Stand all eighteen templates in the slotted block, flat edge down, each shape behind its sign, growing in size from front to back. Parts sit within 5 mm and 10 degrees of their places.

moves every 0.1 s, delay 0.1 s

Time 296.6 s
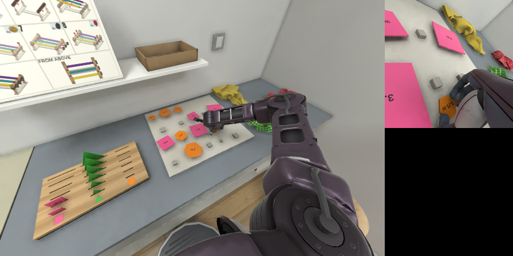C547 R528639372500600501556499583017t514519590i514560591m505537563r492534556l482532550e565561322 E472547

Rt500501499i500498499l500500499
Rt500504498i500496498m500500497r500500498l500500498
hold
Rr500500497l501500498
Ri501495499m500500497l501500498
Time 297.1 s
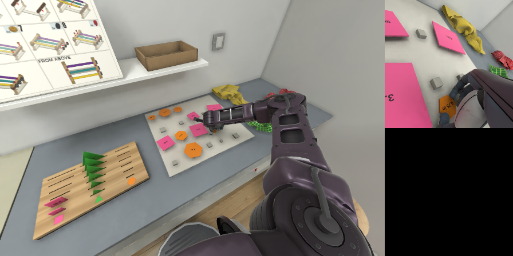C547 R528639372500600501556499583016t514520590i514559591m505537560r492534554l482532549e565561321 E472547

hold
R500501499m500500497r500500498l500500498
hold
Rm500500497r500500498l500500498
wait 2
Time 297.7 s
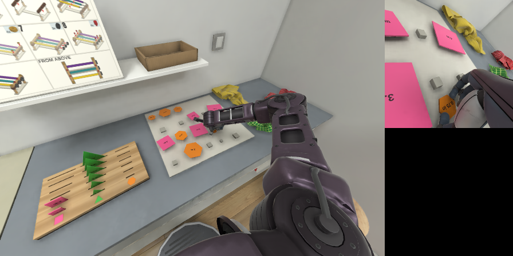C547 R528639372500600501555499583016t514520590i514559591m505537555r492533551l483533545e565561322 E472547

R500500499m500501499r500501499l500501499
R500498499
R499496500
R499494500r499501499l500501499
R499491499
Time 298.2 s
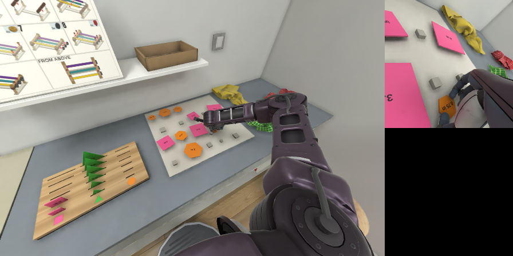C547 R528638372500600500556499583016t514520590i514559592m505538554r492534549l482533544e566561321 E472547

R500489499
R500489499
R500490499
R499494499
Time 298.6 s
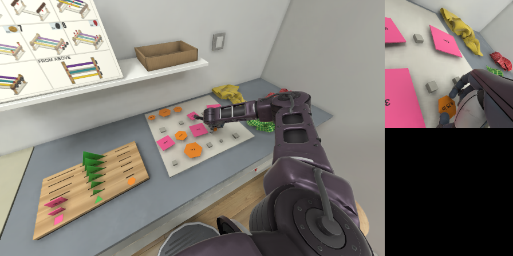C547 R528635372500600500555499583016t514520590i514559592m505538554r491535549l482534544e567559321 E472547

R499497499
hold
hold
hold
R497500504500499500500
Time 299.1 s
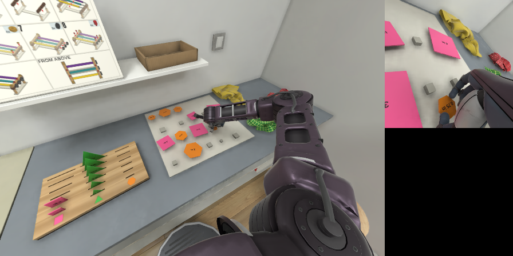C547 R528633372500600500556499583016t514520590i514559592m505538554r491535549l482534544e567559321 E472547

R494500509
R490500515
R488500518500499500500
R489500517
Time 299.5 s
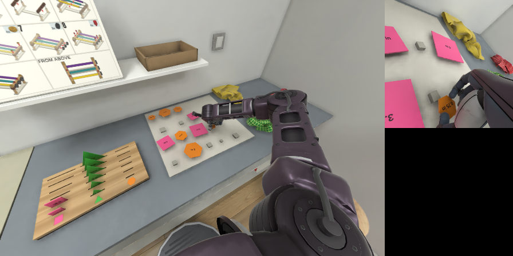C547 R525633376500600500555500584016t514520590i514559592m505538554r491535549l482534544e564559322 E472547

R491501512500499500500
R496503506
R498505502
R500505500
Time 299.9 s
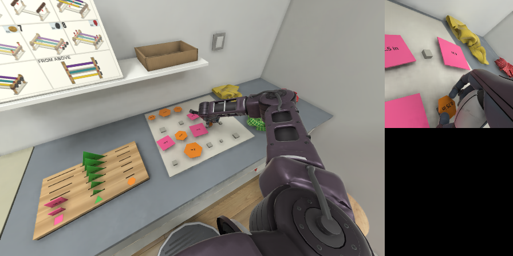C547 R523634381500600500554500584016t514520590i514559592m505538554r491535549l482534544e559560324 E472547

R500504499
hold
hold
R499500498t500503500i500496499
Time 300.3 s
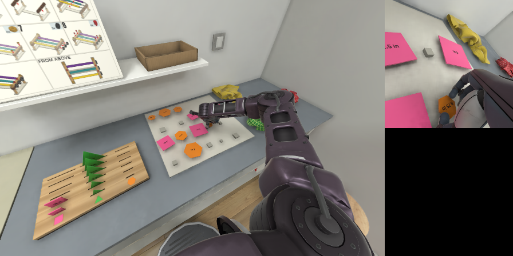C547 R523636381500600500554500584016t514520590i514559592m505538554r491535549l482534544e559561324 E472547

Rt500501500i500499500
Rt500499500i500501500
Rt500497500i500503500
R500499499i500503500
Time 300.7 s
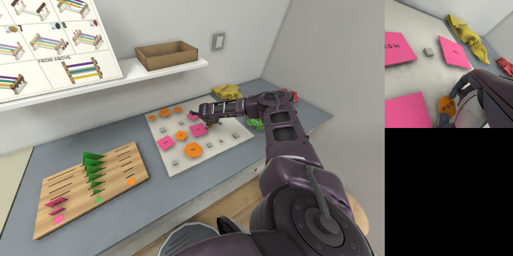C547 R523636381500600500554500584016t514519591i514559591m505538554r491535549l482534544e559561324 E472547

R500498499m500500502r500500501l500500501
R500495499m500499504l500499503
R499491499m500500505r500498503
R499484499m500500505r500498503l501498503
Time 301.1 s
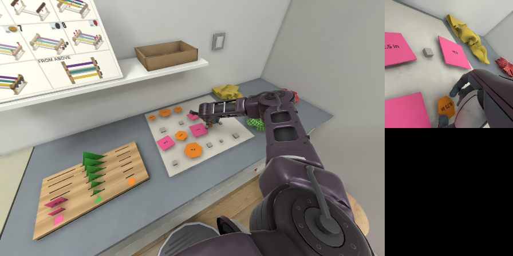C547 R523635380500600500554500584020t514517591i514562592m505537557r491535550l482534545e559560324 E472547

R499479499m500500504r500498503l501499503
R500484499m500499503r500500502
Rr500500502
Rm500500501l500500501
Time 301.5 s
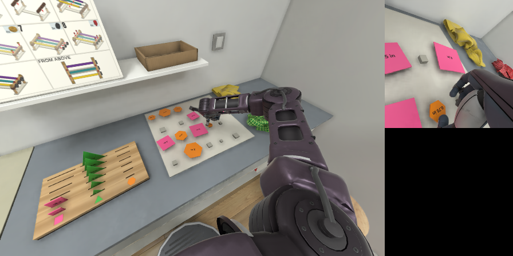C547 R523629380500600500554500584020t514517591i514562592m505537562r491533553l482532549e561558324 E472547

Rr500500501l500500501
Rr500501501
Rt500499501i499501502m500500501
Rt500496506i500507508m499501510
Rt501487512i501517513m499508527
Rt501478512i505523510m499531539
